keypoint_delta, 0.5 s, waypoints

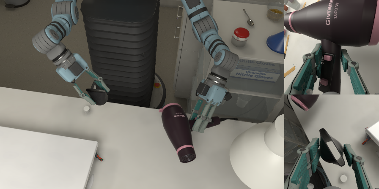R -143 724 573, 59 76 -27, -64 24 -73, 50. L 189 788 498, -39 70 -60, -38 48 79, 35. Camera 891, 1 79 62, 100 -1 0

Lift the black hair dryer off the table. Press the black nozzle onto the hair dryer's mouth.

R484432493505486477505502514 L450501518466448473428473533
